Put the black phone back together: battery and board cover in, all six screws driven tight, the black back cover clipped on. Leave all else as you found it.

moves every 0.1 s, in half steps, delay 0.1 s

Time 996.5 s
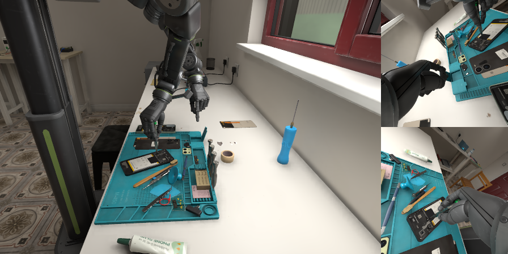C527 R473584402502600496442498419001t511533604i520547606m505544604r492534552l482534547e492483381 L505583447495600499462499592000t528435579i524411604m505467554r492468549l482469546e462491510

R498504500500516500500
R498502500500530500500
R498502500500542498500
R500502500500554498500
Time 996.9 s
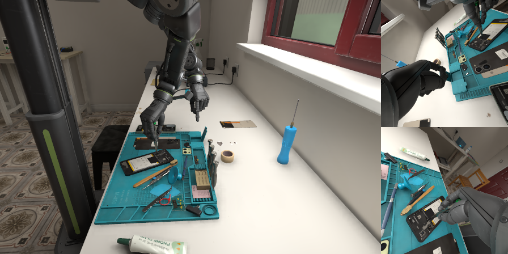C527 R473584401501600496434498425001t511533604i520547606m505544604r492534552l482534547e492483379 L505583447495600499462499592000t528435579i524411604m505467554r492468549l482469546e462491510

R500502500500562498500
R500500500500566500500
R500500500500566500500
R500500500500564500500e487496466
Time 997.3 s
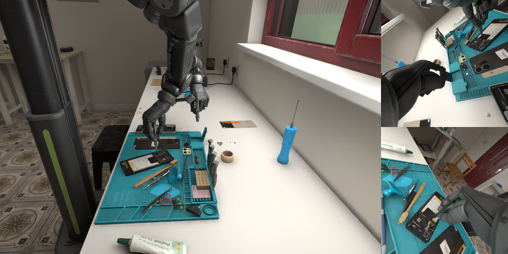C527 R473585401500600495413498451001t511533604i520547606m505545605r492534552l482534547e489483373 L505583447495600499462499592000t528435579i524411604m505467554r492468549l482469546e462491510

R502502500500564500500
R502500500500562500500
R500500502500562500500
R500500500500560498500
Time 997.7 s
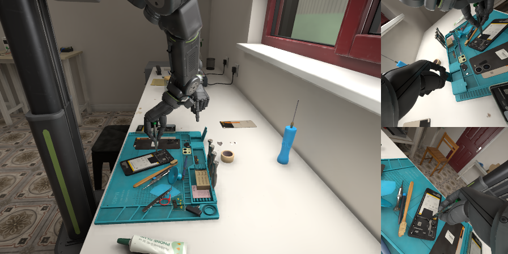C527 R473585401499600495401498483001t511533604i520547606m505545605r492534552l482534547e487482367 L505583447495600499462499592000t528435579i524411604m505467554r492468549l482469546e462491510

R500502500500558498500
R500500500502558500500
R498500500502556500500
R500500500500556500500
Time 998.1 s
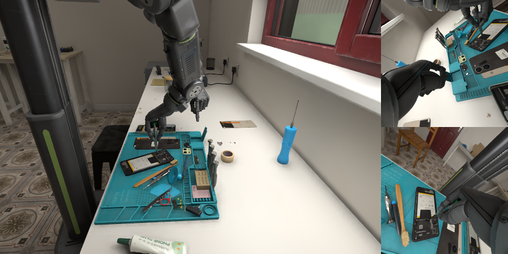C527 R473584401498600496401498515001t511533604i520547606m505545605r492534552l482534547e483482361 L505583447495600499462499592000t528435579i524411604m505467554r492468549l482469546e462491510

R498502500500556500500
R500500500500556500500
R498500498500554500500
R498500500500552498500
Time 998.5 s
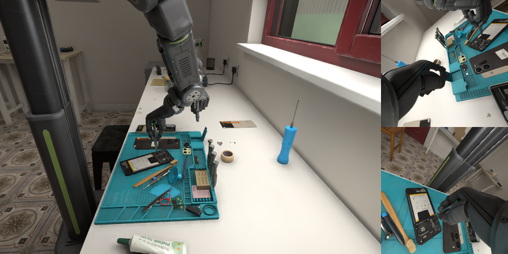C527 R473584401496600497410498544001t511533604i520547606m505545605r492534552l482534547e479481356 L505583447495600499462499592000t528435579i524411604m505467554r492468549l482469546e462491510

R498500500500552498500
R498500500500552498500
R498500500500550500500
R498500500500550500500
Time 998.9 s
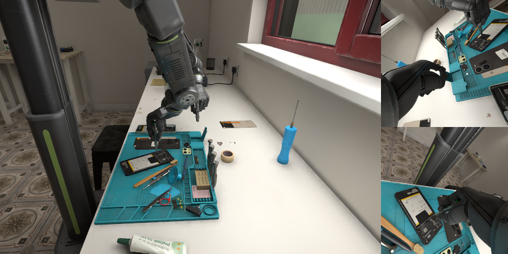C527 R473585401496600498426498568001t511533604i520547606m505545605r492534552l482534547e475480351 L505583447495600499462499592000t528435579i524411604m505467554r492468549l482469546e462491510

R498500500500548500500
R498500498500548500500
R498500500500546498500
R498500500500544498500
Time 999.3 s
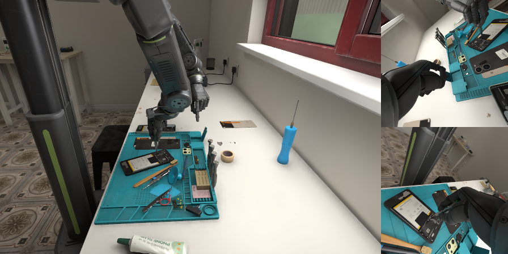C527 R473584401495600499447498585001t511533604i520547606m505545605r492534552l482534547e471479347 L505583447495600499462499592000t528435579i524411604m505467554r492468549l482469546e462491510

R498500500500544500500
R498500500500542500500
R498500500500540500500
R498500500500536498500
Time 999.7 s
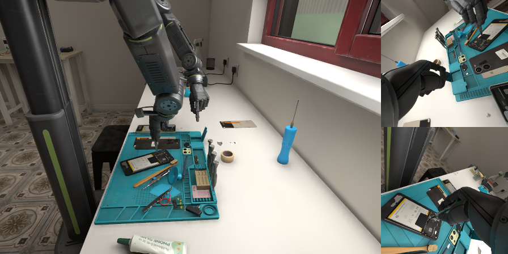C527 R473584401495600500468498595001t511533604i520547606m505545605r492534552l482534547e468479344 L505583447495600499462499592000t528435579i524411604m505467554r492468549l482469546e462491511

R498500500500530498500
hold
R498500500500510500500
hold
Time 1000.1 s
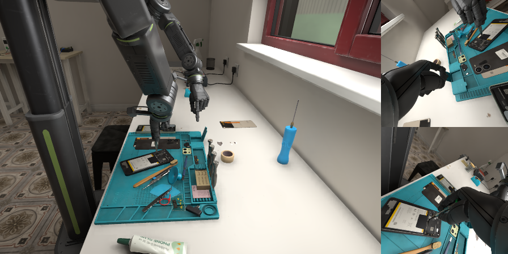C527 R473584401496600501482498598001t511533604i520547606m505545605r492534552l482534547e466478342 L505583447495600499462499592000t528435579i524411604m505467554r492468549l482469546e462491511

hold
hold
R498498502
R498494502
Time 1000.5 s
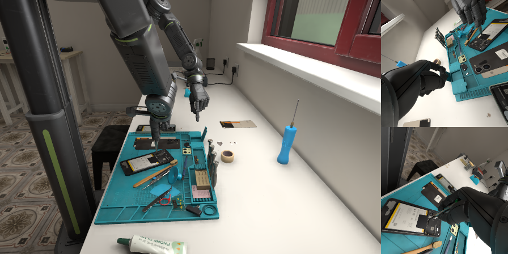C527 R473584401496600501483498599001t511533604i520547606m505545605r492534552l482534547e466478342 L505583447495600499462499592000t528435579i524411604m505467554r492468549l482469546e462491510

R497488504
R498484502500498500500
R498484502500484500500
R496490501500466500500
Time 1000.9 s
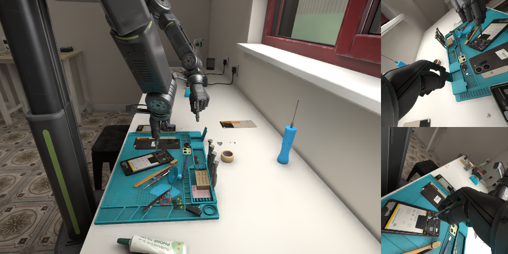C527 R473583401496600501482498598001t511533604i521547606m505545605r492534552l482534547e466477342 L505583447495600499462499592000t528435579i524411604m505467554r492468549l482469546e462491511

R498496502500448500500
R498498502500434500500
R500500502500422500500e544506539
R500498502500410500500
